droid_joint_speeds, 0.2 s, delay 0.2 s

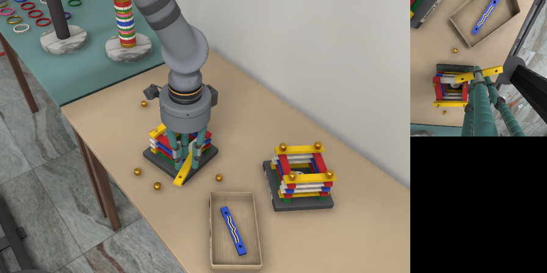R joints -3 31 55 98 -8 31 -5, 564 -180 131, 0 -1 -100, -51 -86 0, 27. Torso joints 863. Camera 256 -592 760, 45 51 -73, 78 -63 4

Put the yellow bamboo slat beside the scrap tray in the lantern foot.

[-0.14, -0.21, 0.18, -0.55, -0.09, 0.45, 0.79, 0.86, 0.000]
